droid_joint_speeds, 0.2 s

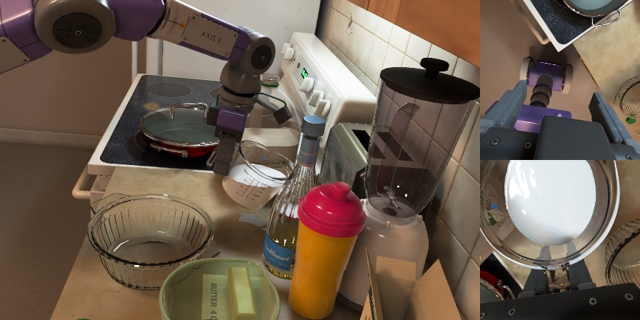R joints 34 44 21 64 -31 75 -135, 514 -409 1029, -6 9 -99, -81 -58 -1, 25. L joints -40 37 0 73 -15 84 44, 423 -80 1218, 0 0 -100, 0 -100 0, 94. Torso joints 291. Camera -69 -924 1423, 70 57 -44, 67 -74 11

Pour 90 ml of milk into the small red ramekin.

[-0.01, -0.13, -0.04, 0.26, -0.11, -0.27, 0.12, 1.00, 0.00, 0.00, 0.00, -0.01, 0.00, 0.00, 0.00, 0.00, 0.000]
